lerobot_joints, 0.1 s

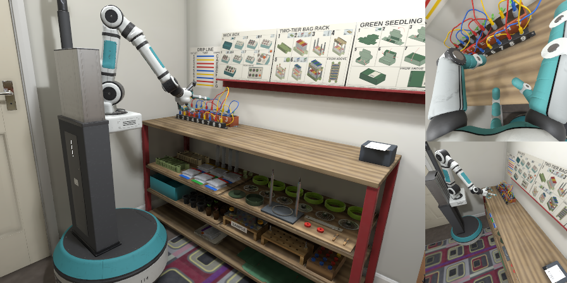R joints 37 -1 146 102 45 41, 507 -109 949, 83 23 -50, -49 -13 -86, 67, tips 0 -42 144, 113 -36 129, 24 34 143, -25 34 144, -113 -36 129. Torso joints 563. Base. Camera -622 -1312 1173, 71 65 -27, 68 -74 2
{"j1.pos": 37.5, "j2.pos": -0.7, "j3.pos": 146.2, "j4.pos": 101.6, "j5.pos": 45.4, "j6.pos": 40.9, "grip.pos": 43, "thumb_x.pos": 0.0, "thumb_y.pos": -41.6, "thumb_z.pos": 143.8, "index_x.pos": 113.0, "index_y.pos": -36.5, "index_z.pos": 129.0, "middle_x.pos": 24.3, "middle_y.pos": 34.1, "middle_z.pos": 143.4, "ring_x.pos": -24.5, "ring_y.pos": 33.7, "ring_z.pos": 143.8, "little_x.pos": -113.0, "little_y.pos": -36.4, "little_z.pos": 128.8, "t1.pos": 562.9, "forward.pos": 0.0, "left.pos": 0.0, "turn_left.pos": 0.0}

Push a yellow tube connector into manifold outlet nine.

{"done": true}
